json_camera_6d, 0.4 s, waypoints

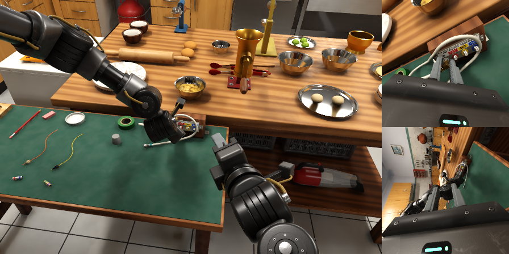R 64 41 608, -21 -43 88, 36 80 48, 30. L -63 -2 965, 10 -1 100, 70 72 -6, 19. Camera 683, 2 -76 -65
{"right": {"position": [0.064, 0.041, 0.608], "rotation": [0.908, -0.418, 0.013, 0.362, 0.801, 0.477], "gripper": 0.030}, "left": {"position": [-0.063, -0.002, 0.965], "rotation": [0.712, -0.698, -0.074, 0.696, 0.716, -0.062], "gripper": 0.019}}

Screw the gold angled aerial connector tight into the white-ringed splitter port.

{"right": {"position": [0.064, 0.041, 0.607], "rotation": [0.908, -0.418, 0.013, 0.362, 0.801, 0.477], "gripper": 0.030}, "left": {"position": [-0.063, -0.001, 0.965], "rotation": [0.713, -0.697, -0.077, 0.694, 0.717, -0.063], "gripper": 0.009}}
